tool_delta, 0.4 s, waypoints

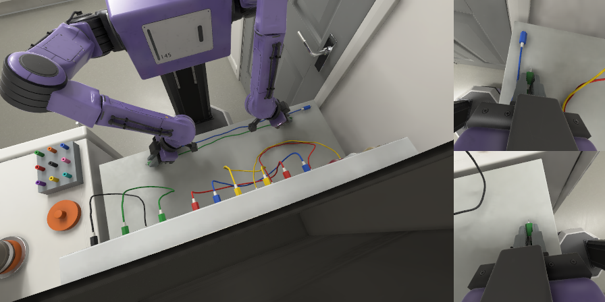R -257 754 258, -61 77 -20, -33 -1 95, 14. L 228 754 428, 61 77 20, 31 1 -95, 14. Base. Camera 776, 0 93 37, 100 0 0

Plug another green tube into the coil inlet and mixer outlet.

R559494408534500461494 L475483357461495537494 B500500500
